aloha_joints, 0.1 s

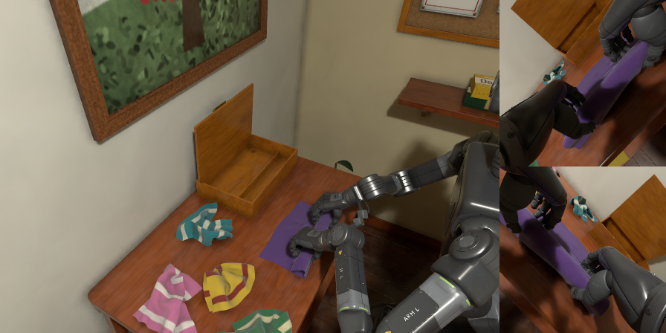R joints 38 16 -57 120 5 -94 47, 425 -2 40, 13 0 -99, 96 25 12, 36, tips 18 18 125, 21 72 125, 3 67 126, -13 64 122, -28 64 109. L joints 44 50 -59 129 26 -73 50, 431 149 41, 13 0 -99, -94 32 -12, 37, tips 18 -16 125, 21 -70 126, 4 -65 126, -13 -61 122, -28 -61 109. Torso joints 263. Camera 237 894 982, 37 -69 -62, -88 -47 0
[0.772, 0.880, -1.029, 2.252, 0.450, -1.268, 0.880, 0.38, 0.018, -0.016, 0.125, 0.021, -0.070, 0.126, 0.004, -0.065, 0.126, -0.013, -0.061, 0.122, -0.028, -0.061, 0.109, 0.659, 0.283, -0.988, 2.101, 0.094, -1.648, 0.822, 0.38, 0.018, 0.018, 0.125, 0.021, 0.072, 0.125, 0.003, 0.067, 0.126, -0.013, 0.064, 0.122, -0.028, 0.064, 0.109, 0.263]

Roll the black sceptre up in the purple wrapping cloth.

[0.829, 0.860, -1.015, 2.200, 0.611, -1.309, 0.829, 0.23, 0.017, -0.042, 0.119, 0.021, -0.056, 0.122, 0.004, -0.057, 0.123, -0.013, -0.059, 0.122, -0.028, -0.061, 0.109, 0.688, 0.254, -0.928, 2.054, 0.223, -1.697, 0.788, 0.22, 0.017, 0.042, 0.119, 0.020, 0.061, 0.124, 0.004, 0.057, 0.123, -0.012, 0.062, 0.122, -0.028, 0.065, 0.109, 0.263]
